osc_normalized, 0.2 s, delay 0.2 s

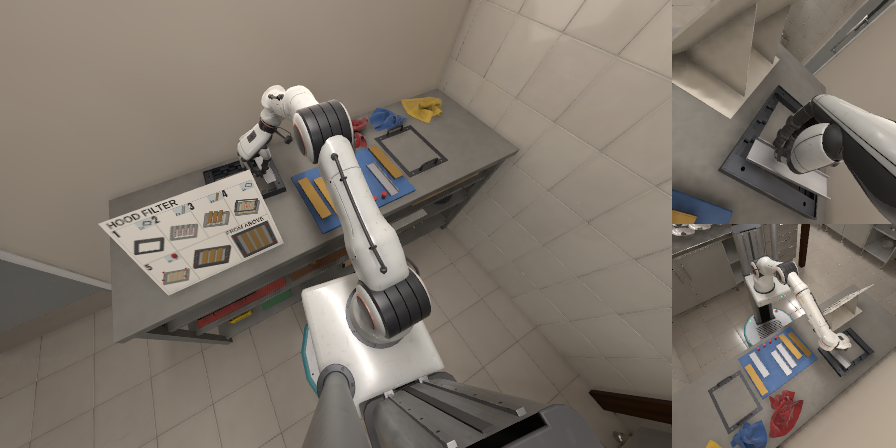R 729 229 936, 7 1 -100, -14 99 0, 0, tips 21 61 175, 33 77 178, 9 79 176, -14 60 80, -31 59 72. Base. Camera 6 137 1640, 47 -15 -87, -31 -95 0

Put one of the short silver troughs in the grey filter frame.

[0.006, 0.002, -0.031, 0.000, 0.000, 0.000, 1.00, 0.000, 0.000, 0.000, 0.000, 0.000, 0.000, 0.000, 0.000, 0.000, 0.000, 0.000, 0.000, 0.000, 0.000, 0.000, 0.000, 0.000, 0.000]
